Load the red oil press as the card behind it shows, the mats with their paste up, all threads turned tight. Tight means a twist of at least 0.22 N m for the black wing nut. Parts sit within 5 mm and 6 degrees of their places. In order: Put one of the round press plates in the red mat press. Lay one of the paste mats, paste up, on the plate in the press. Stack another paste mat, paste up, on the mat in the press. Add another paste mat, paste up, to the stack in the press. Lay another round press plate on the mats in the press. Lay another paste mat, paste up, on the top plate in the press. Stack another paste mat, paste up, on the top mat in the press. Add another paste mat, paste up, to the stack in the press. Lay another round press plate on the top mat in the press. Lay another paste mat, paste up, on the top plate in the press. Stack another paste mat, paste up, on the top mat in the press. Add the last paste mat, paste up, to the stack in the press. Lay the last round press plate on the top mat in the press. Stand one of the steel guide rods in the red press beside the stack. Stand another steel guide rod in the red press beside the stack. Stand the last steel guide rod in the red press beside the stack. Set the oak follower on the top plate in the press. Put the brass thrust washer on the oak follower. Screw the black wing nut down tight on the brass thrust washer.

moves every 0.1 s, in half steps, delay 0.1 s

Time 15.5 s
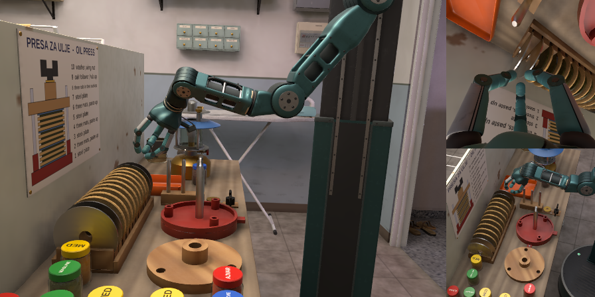C511 R447557517449586499501499400018t500483652i515509653m485509653e542516505

R502500534500504500500 B506500507
R503500529500504500500 B504500504
R502500522500504500500 B502500502
R501500517
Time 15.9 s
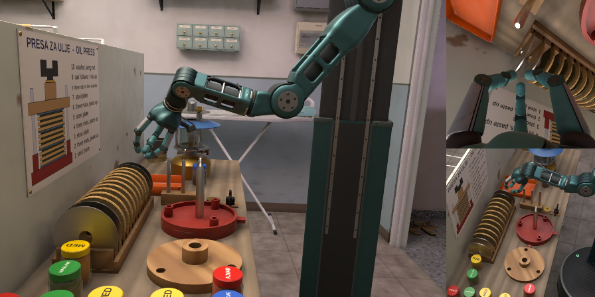C511 R447557518449586499500499400018t500483652i515509653m485509653e542517505

R500500510500502500500
R499498508
hold
R500500500
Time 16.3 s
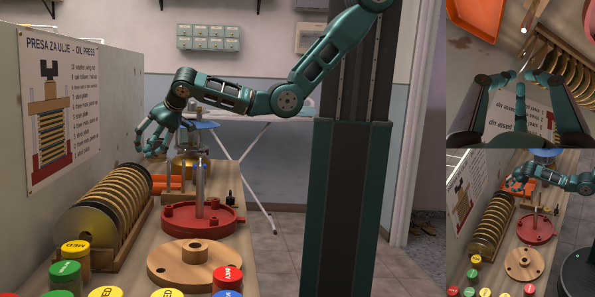C511 R447557521449586500499499400018t500483652i515509653m485509653e542516505

hold
hold
hold
R500504500
R500514500e500516500
